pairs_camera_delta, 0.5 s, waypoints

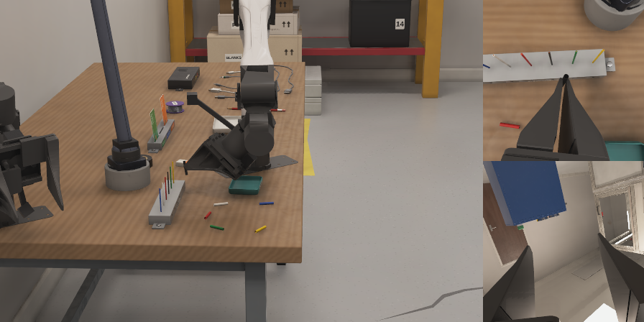R -339 83 1342, 54 52 -66, 83 -24 50, 75. L -108 7 1679, -65 68 35, 29 -21 94, 4. Camera 636, -2 -94 -33

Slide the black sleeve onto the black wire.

R: position x=+0 y=+0 z=+0 | L: position x=-11 y=+0 z=-7 rotation rx=+4.4 ry=-7.0 rz=+5.2 grip=-3
